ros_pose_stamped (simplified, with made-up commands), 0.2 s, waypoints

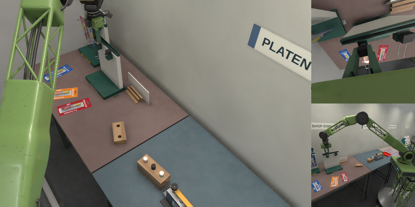R 1065 -20 1077, 0 1 -100, -79 -61 0, 22. Base. Camera -131 -332 1844, 70 0 -72, 2 -100 1
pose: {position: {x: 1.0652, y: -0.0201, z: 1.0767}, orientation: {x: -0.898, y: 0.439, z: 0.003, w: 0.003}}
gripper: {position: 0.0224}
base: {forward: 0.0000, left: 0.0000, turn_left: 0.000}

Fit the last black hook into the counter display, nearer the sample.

pose: {position: {x: 1.0652, y: -0.0201, z: 1.0647}, orientation: {x: -0.898, y: 0.439, z: 0.003, w: 0.003}}
gripper: {position: 0.0003}
base: {forward: -0.0001, left: 0.0000, turn_left: 0.000}
